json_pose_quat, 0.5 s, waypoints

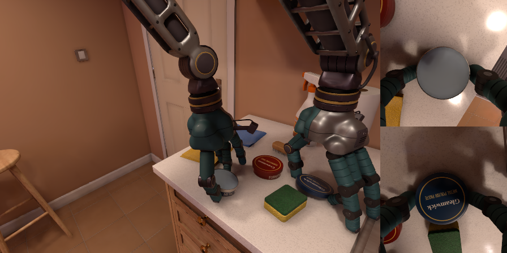R 888 -255 28, 0 0 -100, -31 -95 0, 87, tips 0 -62 232, 37 124 232, 0 54 234, -37 124 233. L 716 -58 30, 5 -14 -99, -91 -41 1, 82, tips 0 56 232, 37 -124 232, 0 -55 235, -37 -125 232. Camera 356 -381 451, 56 70 -43, 75 -66 -9
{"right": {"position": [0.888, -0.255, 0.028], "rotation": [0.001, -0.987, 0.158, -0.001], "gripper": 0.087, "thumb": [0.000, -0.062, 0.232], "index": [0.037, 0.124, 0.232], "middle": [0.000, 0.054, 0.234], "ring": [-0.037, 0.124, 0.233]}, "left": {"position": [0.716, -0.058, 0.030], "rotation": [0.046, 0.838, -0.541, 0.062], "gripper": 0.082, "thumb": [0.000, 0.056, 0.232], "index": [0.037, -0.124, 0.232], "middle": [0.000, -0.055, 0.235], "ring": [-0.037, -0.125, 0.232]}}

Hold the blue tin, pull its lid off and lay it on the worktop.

{"right": {"position": [0.888, -0.255, 0.025], "rotation": [0.001, -0.988, 0.157, -0.002], "gripper": 0.073, "thumb": [0.000, -0.054, 0.231], "index": [0.037, 0.124, 0.233], "middle": [0.000, 0.043, 0.233], "ring": [-0.037, 0.123, 0.233]}, "left": {"position": [0.716, -0.056, 0.025], "rotation": [0.024, 0.839, -0.543, 0.033], "gripper": 0.067, "thumb": [0.000, 0.046, 0.231], "middle": [0.000, -0.041, 0.233], "ring": [-0.037, -0.124, 0.232]}}
